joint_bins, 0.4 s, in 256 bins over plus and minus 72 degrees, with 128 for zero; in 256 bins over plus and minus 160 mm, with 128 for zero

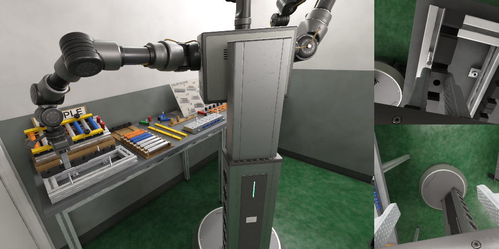R joints 170 34 -146 144 -44 38 -138, 316 -283 423, 0 0 -100, -62 -78 0, 110. L joints 78 134 -117 80 -56 14 -10, -113 755 125, 0 0 -100, 76 66 0, 20. Torso joints 805. Base. Camera -780 267 525, 93 -2 -38, -5 -100 -7

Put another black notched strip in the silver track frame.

128 128 128 128 128 128 128 255 130 129 124 127 130 128 125 34 128 128 128 128
